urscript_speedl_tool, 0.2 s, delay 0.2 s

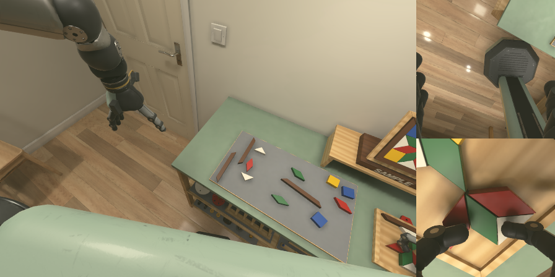R 681 701 -3, 1 100 -3, 21 -3 -98, 31, tips 0 -26 129, 23 94 136, 0 23 131, -23 94 136. L -220 410 345, 0 100 0, 99 0 -17, 126, tips 0 76 145, 23 -74 147, 0 -74 147, -23 -74 147. Base. Camera 731, 0 82 58, 100 0 0

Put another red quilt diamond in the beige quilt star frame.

speedl(in_tool([-0.085, -0.097, -0.054, 0.02, 0.02, -0.34]), a=5) # right
rq_move(188) # right
set_thumb([0.000, 0.000, 0.000]) # right
set_index([0.000, 0.006, -0.004]) # right
set_middle([0.000, 0.000, 0.000]) # right
set_ring([0.000, 0.000, 0.000]) # right
speedl(in_tool([0.000, 0.000, 0.000, 0.00, 0.00, 0.00]), a=5) # left
rq_move(0) # left
set_thumb([0.000, 0.000, 0.000]) # left
set_index([0.000, 0.000, 0.000]) # left
set_middle([0.000, 0.000, 0.000]) # left
set_ring([0.000, 0.000, 0.000]) # left
set_base([0.000, 0.000, 0.00])
